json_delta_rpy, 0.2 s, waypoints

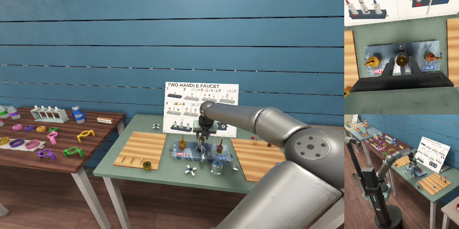R 363 -400 125, 26 -26 -93, -71 -70 0, 40. Base. Camera 4 94 595, 68 -54 -49, -62 -79 0

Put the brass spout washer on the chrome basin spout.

{"arm": {"position": {"x": 0.0, "y": 0.1, "z": -0.3}, "rotation": {"roll": 0.0, "pitch": 0.1, "yaw": 0.0}}}
